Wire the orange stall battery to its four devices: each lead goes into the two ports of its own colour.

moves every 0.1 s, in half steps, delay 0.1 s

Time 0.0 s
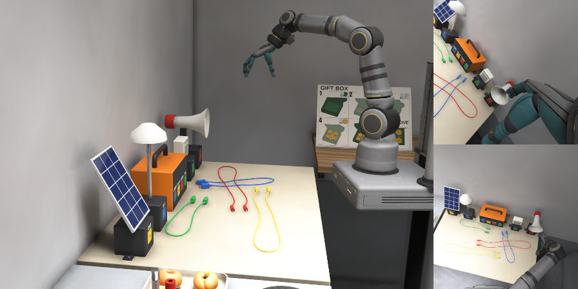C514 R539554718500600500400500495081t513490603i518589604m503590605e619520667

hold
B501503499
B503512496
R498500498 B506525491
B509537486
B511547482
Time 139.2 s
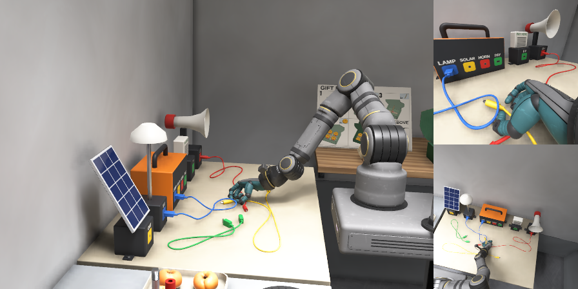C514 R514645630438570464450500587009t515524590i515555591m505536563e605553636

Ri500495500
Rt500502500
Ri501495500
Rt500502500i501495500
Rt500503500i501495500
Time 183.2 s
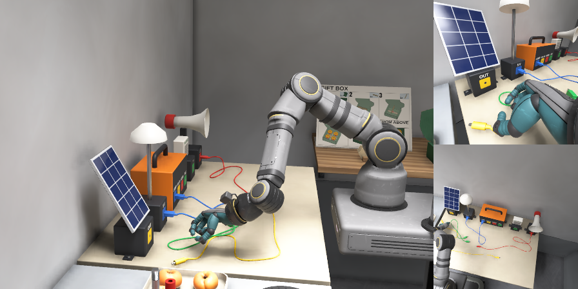C514 R487635537438571466454501589009t514523590i515553590m505537561e556550581

R492514500t500501500i500501500m500500501
R496506501500492500500t500500501
Rt500497501
hold
hold
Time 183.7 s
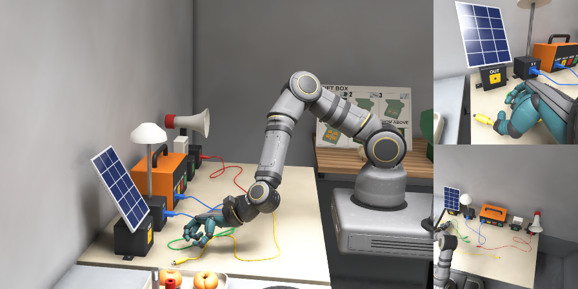C514 R486637536444571456439500579009t514524591i515555591m505536562e556550584

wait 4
R496504493
R493510483
R490518472e483530486
R487524468
R491528476
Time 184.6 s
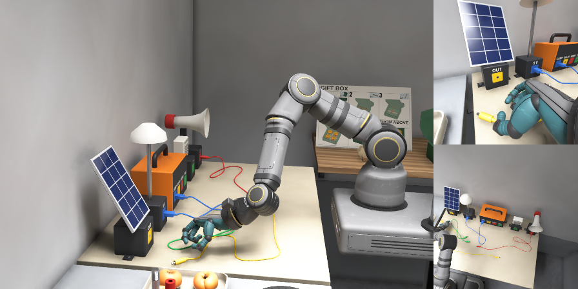C514 R485639534444571457439500579010t515523590i515555591m505536563e555552582

R494528485
R496524495501500502500
R498518499
hold
hold
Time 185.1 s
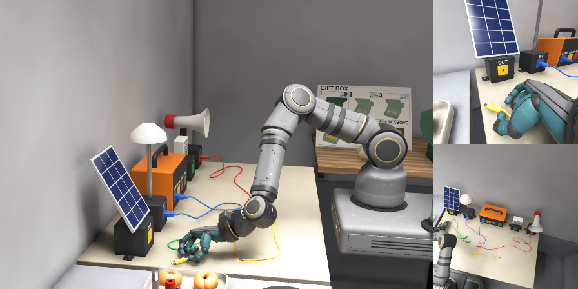C514 R483645530444570457439500579010t515523590i515555591m505536563e552558580

R501500502
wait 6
R501500502t500505500i500496501
R501502502
Ri500495500
Ri501495500
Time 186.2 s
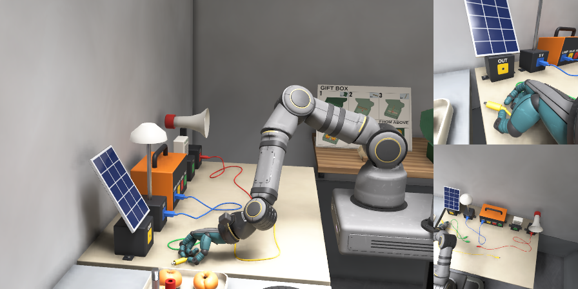C514 R483645530443570457439499579005t515527591i515552592m505536563e551558580

Ri501495500
Rt500501500i501495500
R500500500t500502500i500495500
Rt500503500i500495499
Rt501504498i501495497m500500499
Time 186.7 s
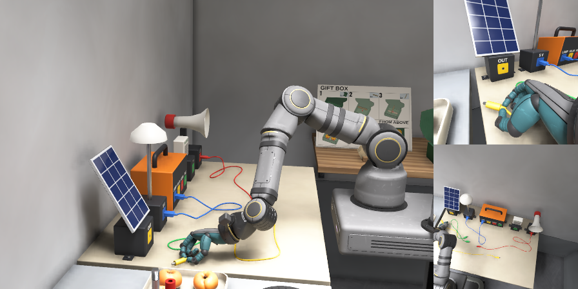C514 R483646530443570457439499579000t515529591i516546592m505536563e551559579

R501498502t500505498i501495497m500500498
R501492502i501494497
R501484502t501506498i501494497m500500498
R501474502t501507497i501493496m500500497
R501464502
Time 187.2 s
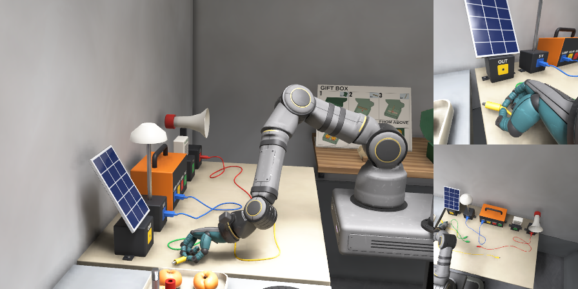C514 R483644530443570457439499579000t514530591i516544592m505536560e552558580

R498458501t501508496i502492495m500500497
R498458501t501509496
R500466500t501509495i502491494m500500498
R501476502
R501486502t501511494i502490493m500500498
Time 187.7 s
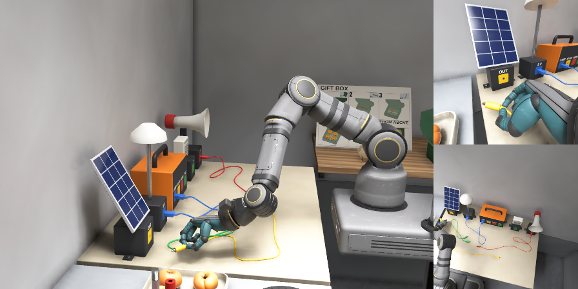C514 R483636530443570457439500579000t514530591i516544592m505537556e554552581

hold
Rt501512494i502489493m500500498
Rt502512493i502488492m500501498
hold
R501498502t502513492i503487491
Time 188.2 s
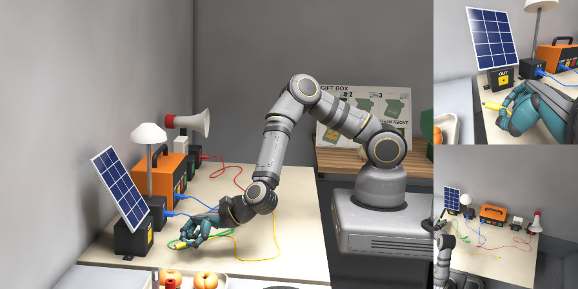C514 R483635530443570457439499579000t515530591i516544592m505537554e555551581

R499492504495506497500t502514492
R500488508489514497500
R501484516477530494500
R500484523470544490500
R499490525463556486500e496508514
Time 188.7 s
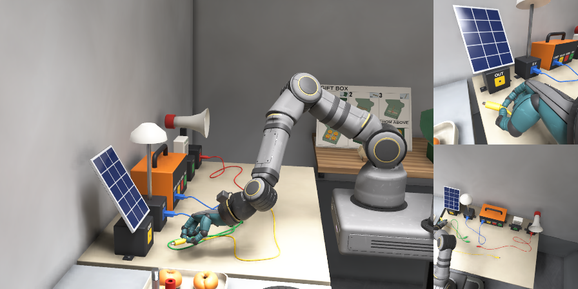C514 R483633532440568457448508585000t515530591i516544592m505538553e556550581

R498498528462560484500
R492508529462564484500
R486512529462564484500t502515491i503486490
R475518528465562487500t502516491i503485489
R464520527470558490500t503517490i504484488
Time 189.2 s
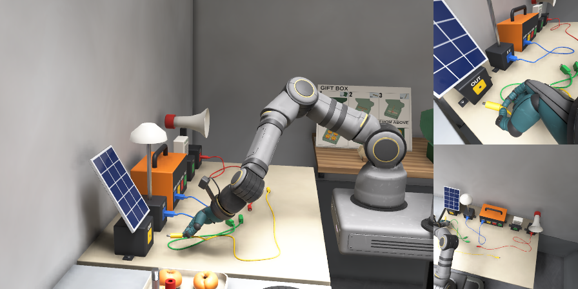C514 R481634538431565468493537592000t515530591i516544592m505538553e554554583

R462518521477546494500t503519488i504482486
R467514516485532498500t503520486i504481484
R478508511492518500500t503521486
Ri505480483
Rt503522485
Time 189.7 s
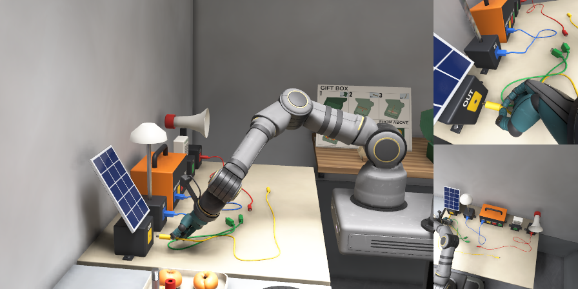C514 R474637542426564480519550585000t515530591i516545592m505538553e551561582

Ri505479482
Rt504523483i506479481
hold
Rt504524482i506478480
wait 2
R498498501501500502500
R494498502501498504500
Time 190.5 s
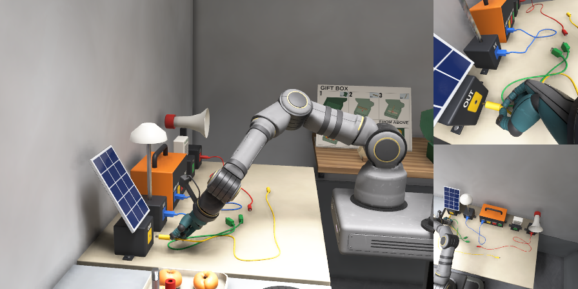C514 R474637542425563480519550585000t514531591i516545593m505538553e550561582

R490498503502498506500
R487500504500498506500
R487500504499498504500
R488500503
R488498503
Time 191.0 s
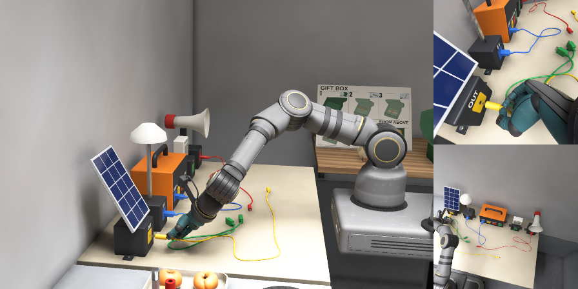C514 R472637542423561479516550585000t514531591i516545593m505538553e550562581

R488498503
R490498503
hold
R497498503
hold
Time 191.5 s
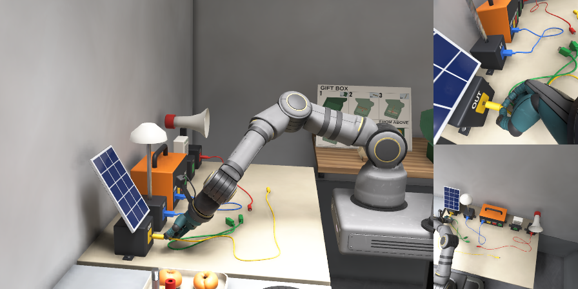C514 R470637542424561479516550585000t514531591i516545593m505538553e550563581

hold
R495498504
R492498502
R488498503
R484500503
R482500503
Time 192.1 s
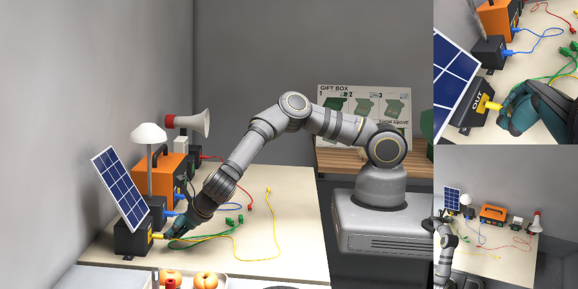C514 R470637542424561479516550585000t514531591i516545593m505538553e550563581

R480500504
R478498504
R474498505
R474498505
R474498505
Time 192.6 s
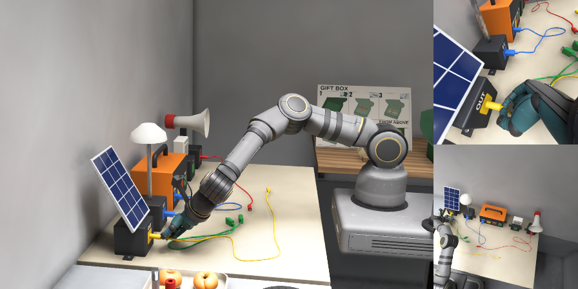C514 R468637542424561479516550585000t514531591i516545593m505538553e549564580

R471500506
R496502501500500500500
R497500503
hold
hold
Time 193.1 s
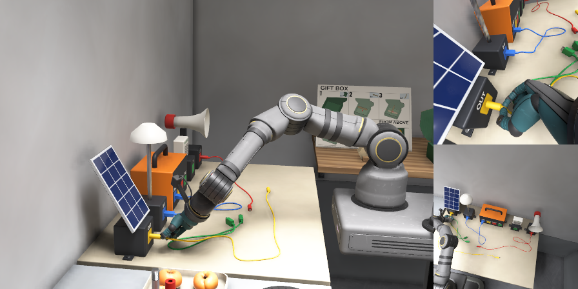C514 R468637542424561479517550585000t514531591i516545592m505538553e549564580

hold
hold
R501498504501500502500
R505498503
R507498502
hold
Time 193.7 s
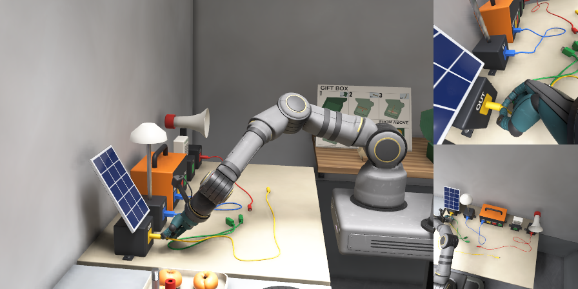C514 R468637543423561479516550585000t514531591i516545593m505538553e550564580

hold
hold
hold
hold
hold
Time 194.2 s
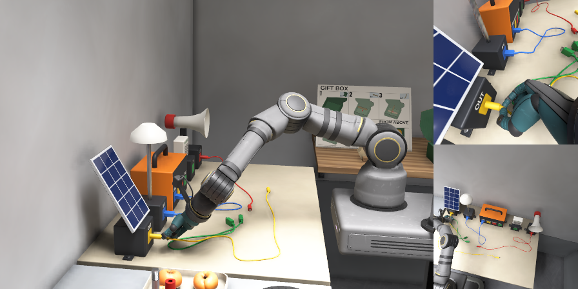C514 R469637543423561479516550585000t514531591i516545593m505538553e550563580

hold
hold
hold
hold
hold
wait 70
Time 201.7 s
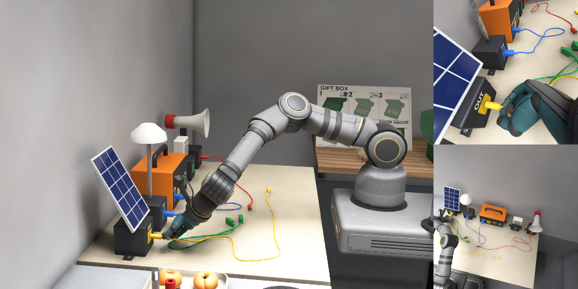C514 R469637542423561479516550585000t514531591i516545593m505538553e550563580

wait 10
Rt504517488i504484486m500500502
R499498502t502504496i501498495m500498504
Rt501493499i499509498m500499508
Rt501491500i499511499
Rt500491501i498512501
Rt500496501i499505501m500500502
Ri500501500
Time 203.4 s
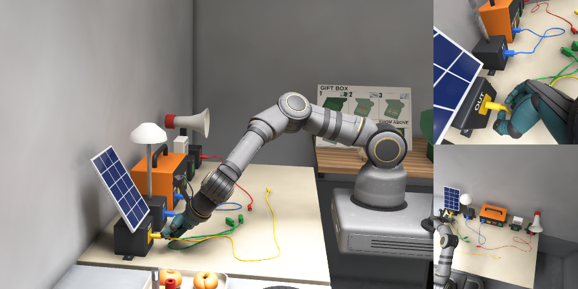C514 R469637543423561479516550585011t515523591i514556591m505536561e550563580

Rm500500501
Ri500499500
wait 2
R502498501
R512490511499494498500
R526480524499484498500
R546466551499466498500
R565460575500446500500
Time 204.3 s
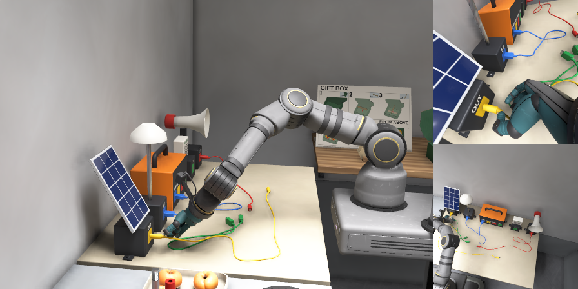C514 R471635545425561475512550586011t515523591i514556592m505536562e551561583

R578458596501432502500
R583464607499424504500e616410618
R581474614500424508500e622428606
R578482619501426512500e624452597
R574490620505430517500e621480594
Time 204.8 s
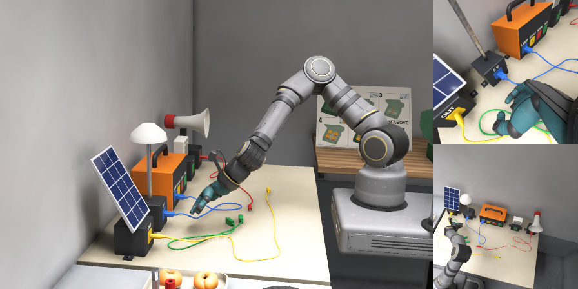C514 R488628565444559441467549581011t515523591i514556592m505536562e570542606

R573496621506434519500e619512601
R569500624509436522500
R565504625512436526500
R563508625515436531500
R562514626520434532500
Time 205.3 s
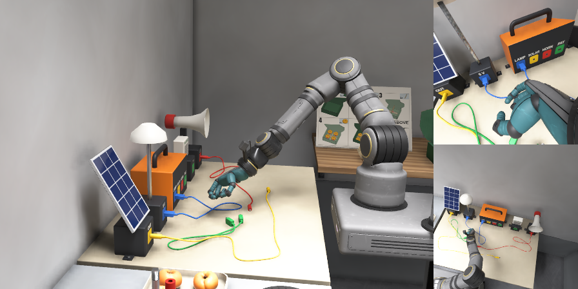C514 R504627590469557423425535556011t515523591i514556592m505536562e596543628

R561518624525432535500
R560524620527430534500
R560532612526434532500
R557538602524440524500
R546536580517458516500
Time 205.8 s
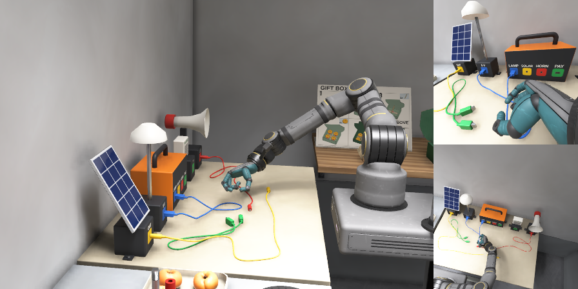C514 R518632616493566425401506515011t515523591i514556592m505536562e613560639

R533530555511474509500
R517518528
hold
hold
hold
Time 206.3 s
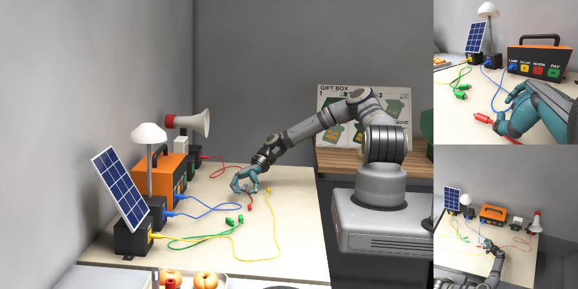C514 R524637626500571429400500499011t515523591i514556592m505536562e614567642

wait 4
R500500500
hold
hold
R504504493
R508508483
R513516473
R516522468
R514528475
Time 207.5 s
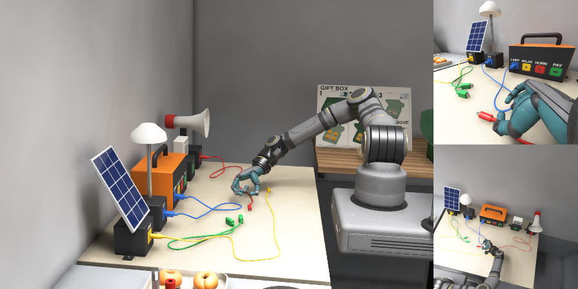C514 R525639624500571429400500499011t515523591i514556592m505536562e615567642

R508530483
R502526493
R501520496
R500510500
hold
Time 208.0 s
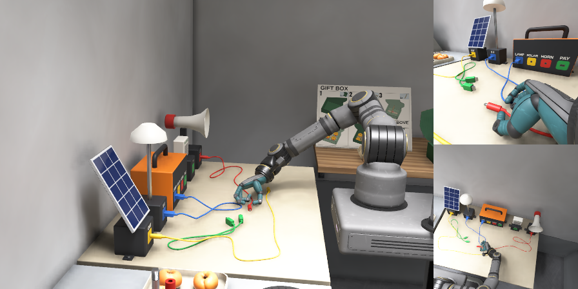C514 R527644620500571429400500499011t515523591i514556592m505536562e616570642

hold
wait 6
R499502498t500505500i501495500
R498506499
Ri501495500
Ri500495500
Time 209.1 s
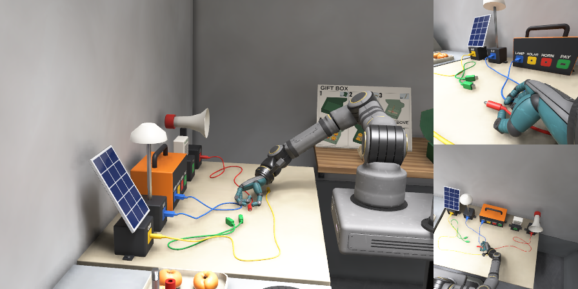C514 R527646620500571429400500499005t515527591i515552592m505536562e616570642

Ri500495500
Rt500501500i500495500
Rt500503500i501495500
Rt500504499i501494499
Rt500504500i501494499
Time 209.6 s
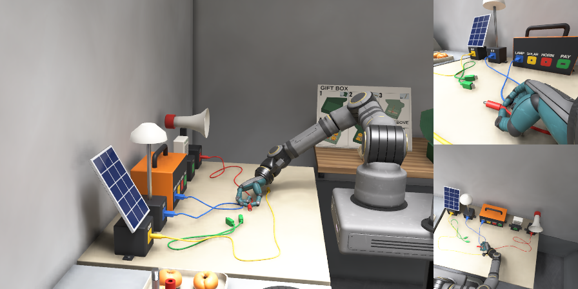C514 R527646620500571429400500499000t515529591i516546593m505536562e616571642

Rt501504498i501495497
R500494500t502514492i503487491m500500498
R499486498t503522485i504480483m500500497
R499472498t504523483i506478481
R500464500t504523483i506478481m500500497
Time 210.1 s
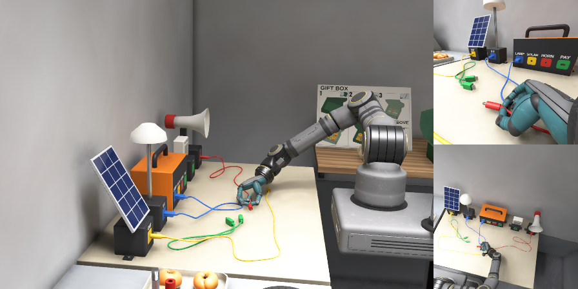C514 R527644620500571429400500499000t515531591i516545592m505536560e616570642

R500458500i506478480m500500497
R500460500t504524482
R498466501m500500497
R498476501
hold
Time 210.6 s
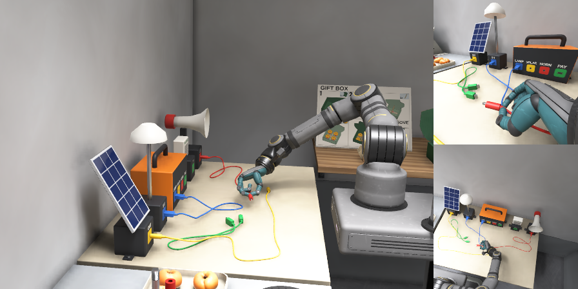C514 R527636620500571429400500499000t515531591i516545593m506536556e618565641

R499494498m500500498
hold
hold
Rm500501499
R498498501500502500500
R495494504499508498500
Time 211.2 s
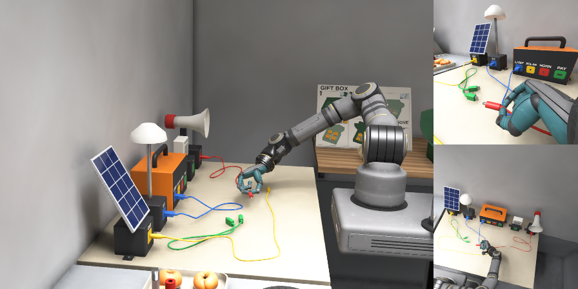C514 R527635620500571429400500499000t515531591i516545593m506537553e618564640

R490488507495516497500
R483484513490532495500
R478482517483548492500
R475484520476560490500
R473488520473566487500
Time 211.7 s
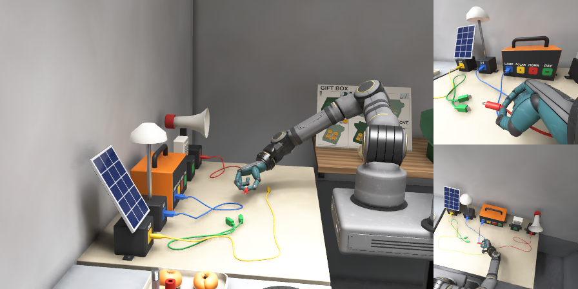C514 R523632622487566426402504520000t515531591i516545593m506537553e620562640

R471494521472568483500
R471498521472568481500
R469500522473568479500
R467502522475568478500
R463504523477570478500
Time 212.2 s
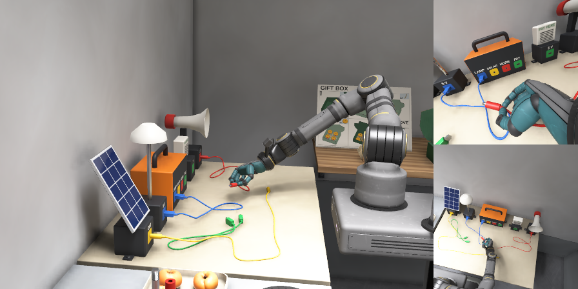C514 R516631627457554428426525562000t515531591i516545593m506537553e621557638

R459508522479570477500
R453510524483570476500
R447510526485570475500
R441512527487570477500
R434514530489570478500e384468452
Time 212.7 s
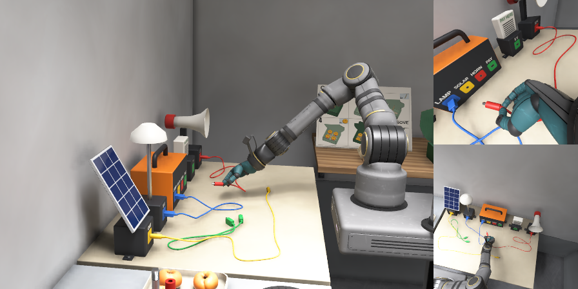C514 R506633633433554449472545585000t515531591i516545593m506537553e608548633

R425518528492566481500
R420518525496558487500
R431516520500540492500
R448514513501524496500
R471508508
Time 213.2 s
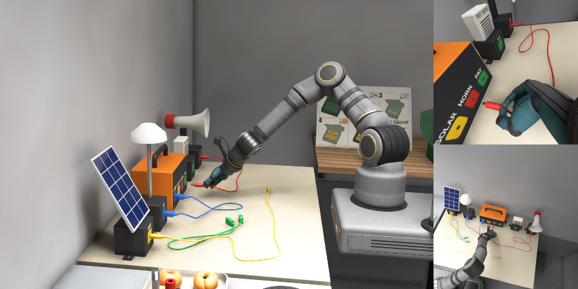C514 R490637639424560477514550585000t515531591i516545593m506537553e586547625

R487504504
R496500501502502499500
hold
hold
hold
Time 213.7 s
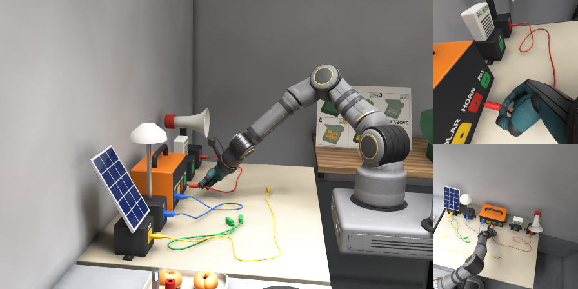C514 R487637640423561480517549585000t515531591i516545593m506537553e582549625

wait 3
R496500501
R492500502498498501500
R488500501
R486500502499498502500
R486498502
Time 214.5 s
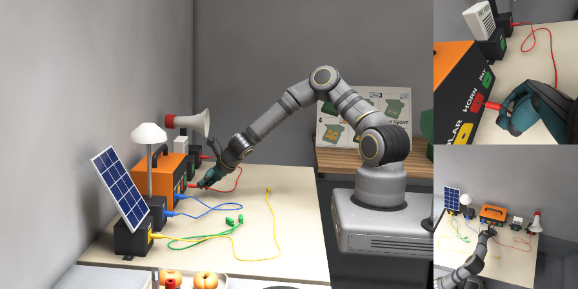C514 R486637640423561479516550585000t515531591i516545593m506537553e581550625

R488498501
R488498501
R488500501
R490500501
hold
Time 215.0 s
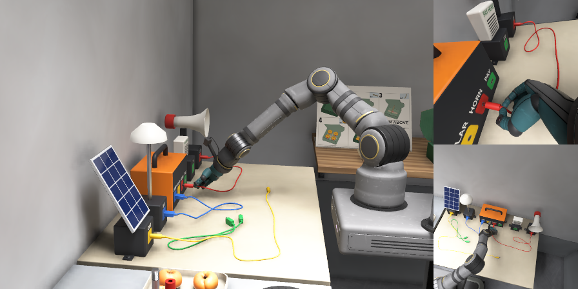C514 R483637641423560479515550585000t514531591i516545593m506537553e580551625

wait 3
R496498499
R492500500
R488500501
R484500501
R482498501
R479500500
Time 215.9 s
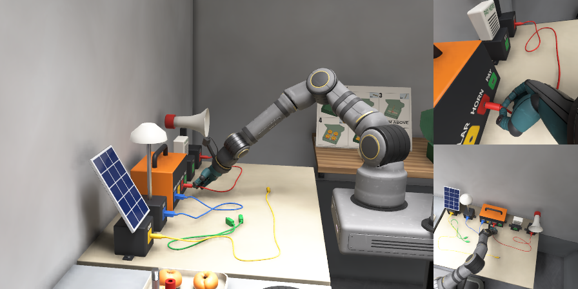C514 R482637641423560479516550585000t514531591i516545593m506537553e579552625

R477500500
R479500500
R475500501
R471500500500498500500
R496502501500500500500
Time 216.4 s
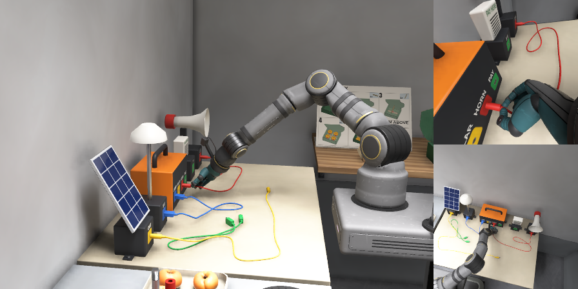C514 R481637641423560479516550585000t513531591i516545593m506537553e578553625

R496502499
hold
hold
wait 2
R499500498500498500500
R505500496
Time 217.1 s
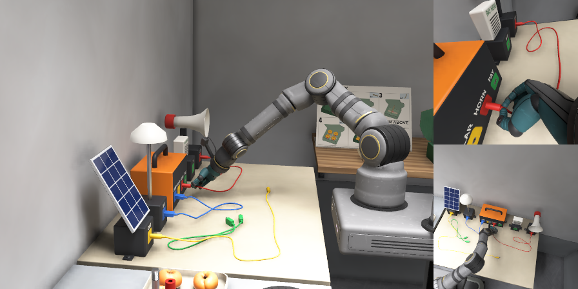C514 R481637641423560479516550585000t513531591i516545593m506537553e578552625

hold
R506500498
hold
hold
R500498500
hold
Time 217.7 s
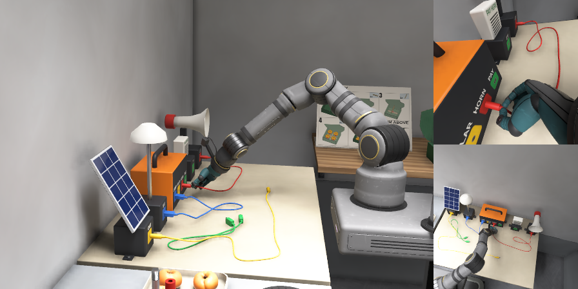C514 R482637641423560478515550585000t514531591i516545593m506537553e579552625

hold
hold
R502500499t505523483i506479481
Rt503514490i503488489m500500503
R504500501t501500498i500503497m500499507
Rt501492499i499510499m500500506
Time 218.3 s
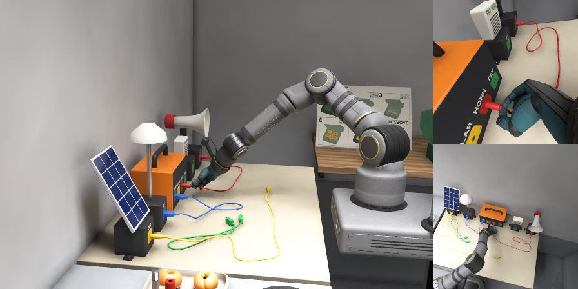C514 R482637641423560478515550585000t514531591i516545592m506537555e579552625

Rt500491500i499511500m500500504
Rt499491500i499510501
Rt499497500i499503500m500500503
hold
Rt500501500i500499500
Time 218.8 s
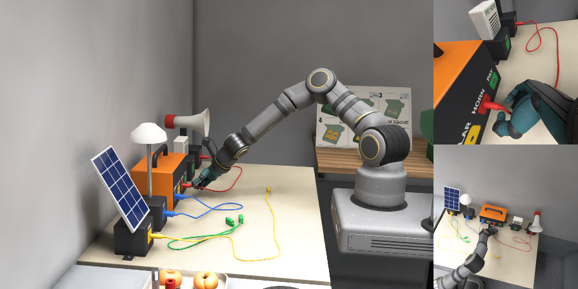C514 R482637641423560478515550585012t514522590i514556592m506537561e579551625

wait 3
R503494497
R516486491499504498500
R533472478500510494500
R556460457501520489500
R570452434504530484500
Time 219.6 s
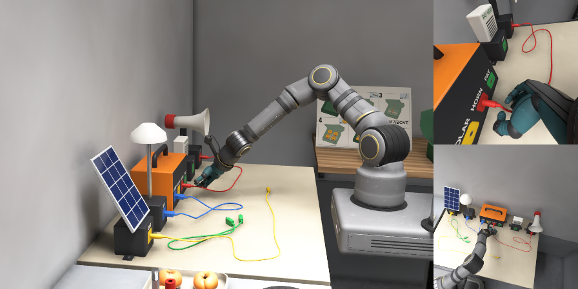C514 R486635639423561481519550585011t514523590i514556592m506537562e580549624

R578456411506538479500
R575466393511544474500
R570480382519546472500
R563490373525546470500e445498439
R558500369531544472500
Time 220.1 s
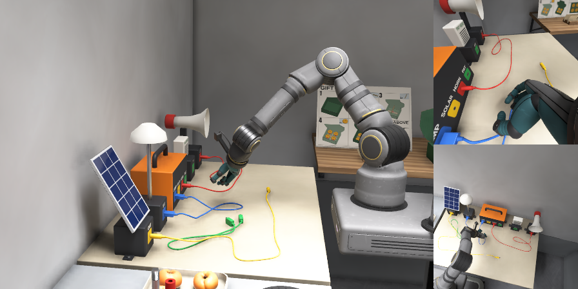C514 R502628619432573508550538578011t514523590i514556592m506537562e581536611

R553508366540544472500
R548516365547544474500
R547524368553544476500
R546536372557542481500e398604371
R540542388554534486500e424600360
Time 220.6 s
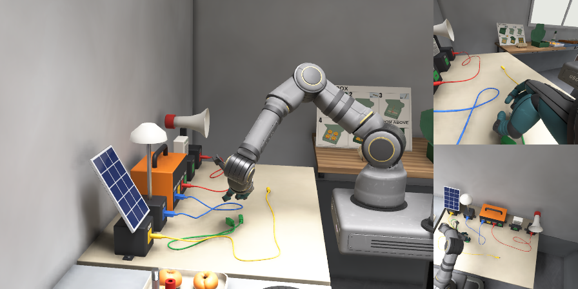C514 R514630592456574551578503562011t514523590i514556592m506537562e561545594

R532540416543522490500e454580376
R520528446527512494500e479550412
R511516474e493524454
R504506493504502499500
hold
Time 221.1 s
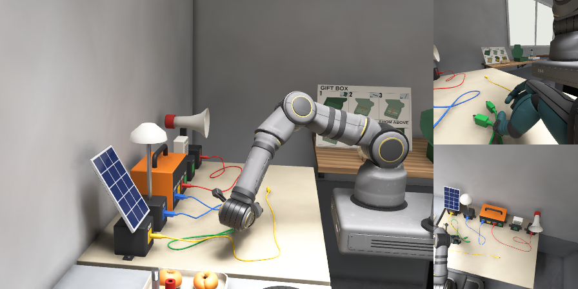C514 R520637578469560573586484549011t514523590i514556592m506537562e551561571

R501500502
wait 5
R492502509
R484508515498500499500e499504496
R474514524e500506492
R470520527496498499500
